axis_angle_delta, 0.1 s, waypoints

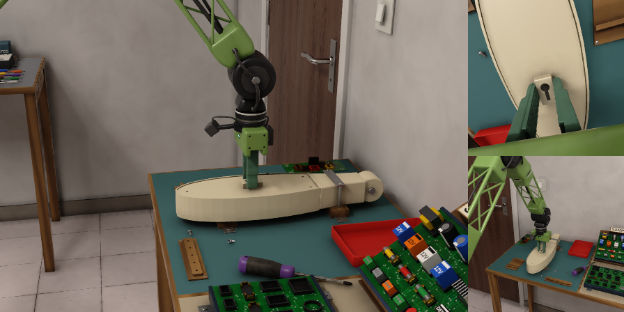R 854 -39 871, 0 0 -100, -1 100 0, 23. Base. Camera 583 -1248 1414, 18 92 -36, 98 -19 0

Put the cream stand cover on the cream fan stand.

position: 0.0 0.0 -0.2; rotation: 0.13 -0.97 -0.20 1.1; gripper: 0.0
base: 0.0 0.0 0.0
